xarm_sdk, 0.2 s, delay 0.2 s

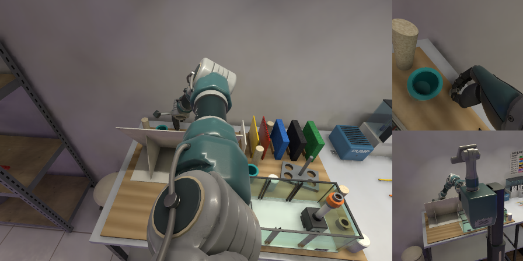R 243 -793 44, 0 -1 -100, 34 -94 1, 8, tips 15 34 124, 23 56 125, 6 59 126, -10 40 57, -22 41 52. Base. Head -83 44. Camera 60 -89 717, 9 -71 -70, -99 -12 0
arm.set_servo_cartesian([243.3, -793.2, 43.8, 179.6, -0.1, 20.1])
arm.set_gripper_position(72)
arm.move_thumb(15.1, 34.2, 123.9)
arm.move_index(23.0, 55.7, 125.0)
arm.move_middle(6.0, 58.9, 126.0)
arm.move_ring(-9.7, 40.5, 57.1)
arm.move_little(-21.6, 40.6, 52.0)
base.move(0.0, 0.0, 0.0)
head.move(-83.2, 43.9)

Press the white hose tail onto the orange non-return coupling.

arm.set_servo_cartesian([243.3, -793.0, 43.2, 179.6, -0.1, 20.1])
arm.set_gripper_position(0)
arm.move_thumb(17.1, 48.2, 119.9)
arm.move_index(22.0, 49.7, 123.0)
arm.move_middle(6.0, 48.9, 121.0)
arm.move_ring(-9.7, 42.7, 55.9)
arm.move_little(-21.5, 41.5, 51.4)
base.move(-0.1, 0.1, 0.0)
head.move(-83.1, 43.9)
